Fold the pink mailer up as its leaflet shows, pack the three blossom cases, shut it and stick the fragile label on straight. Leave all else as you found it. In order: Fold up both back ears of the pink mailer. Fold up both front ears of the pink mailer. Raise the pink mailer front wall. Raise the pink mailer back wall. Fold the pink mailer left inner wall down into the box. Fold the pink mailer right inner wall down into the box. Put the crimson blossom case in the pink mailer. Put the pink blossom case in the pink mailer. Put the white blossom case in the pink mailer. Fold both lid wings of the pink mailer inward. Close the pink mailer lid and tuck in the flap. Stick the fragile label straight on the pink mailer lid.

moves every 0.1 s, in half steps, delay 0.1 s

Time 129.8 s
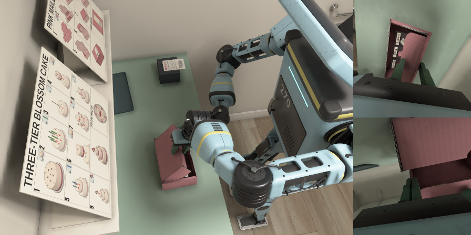C555 R493769417406525478523501403002e560742503 L498758385468594493408467478023e547682323

hold
hold
hold
hold
R501500499499498501514
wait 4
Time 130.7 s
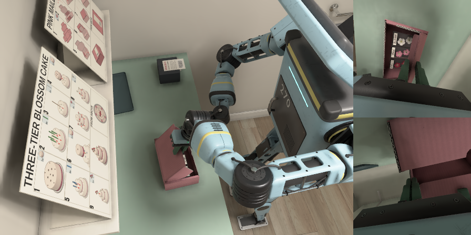C555 R493769417406524477524501403002e560742503 L498757385468594493408467478017e547682323

hold
hold
hold
R513496505
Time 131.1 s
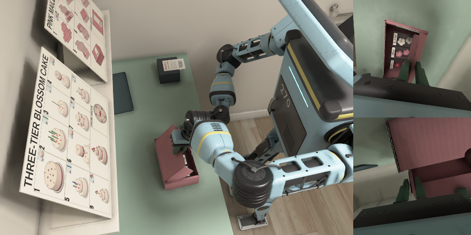C555 R493769416406524477524500403016e561742503 L498757385468594493408467478017e547682323

R541490511e511500517
R556484525e517496530 Le500494503
R551480537e523490542
R531480553e522480553 L504508502498500507500
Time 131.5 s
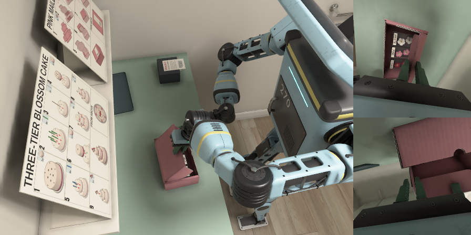C555 R502766420406524476524500403016e564741509 L498757385468594493408467478017e547681323

R509482568e520468563 L514518503495500521500
R498486559e515470551 L521526505490500531500
R496492528e509484524 L521528505490500534500
R497498506 L520530504492500535500
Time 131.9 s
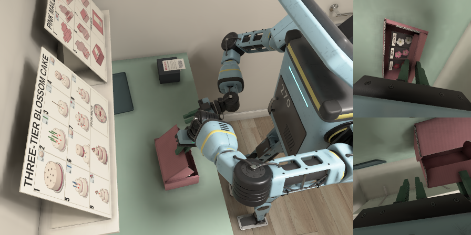C555 R505763432406524476524500403016e568736520 L501761386452587488415451480017e546682325

R499500499500502500500 L517532503492500535500
R500502500 L517536503492500535500
L514534503492500535500
L511534503492500535500
